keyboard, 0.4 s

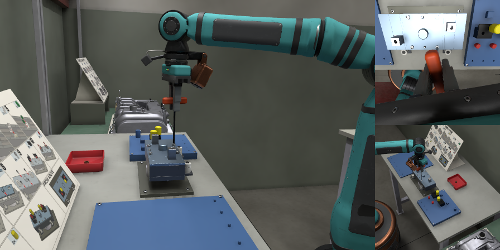R -33 151 869, 0 100 0, -41 0 91, 17. Camera 1241, 1 23 97, 100 -3 0

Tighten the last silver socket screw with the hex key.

> s1 q47 x17
